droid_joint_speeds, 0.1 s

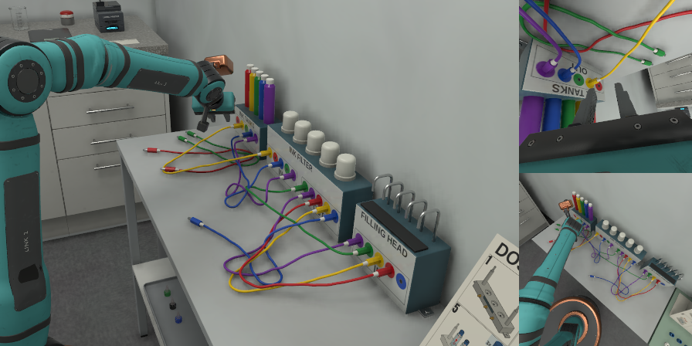R joints -39 3 107 33 30 -52, 615 522 118, 34 62 -70, -91 41 -9, 32. Camera 240 -906 710, 29 84 -46, 95 -32 2

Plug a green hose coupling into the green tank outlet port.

[-0.02, 0.15, -0.18, 0.38, 0.41, -0.82, 0.71]
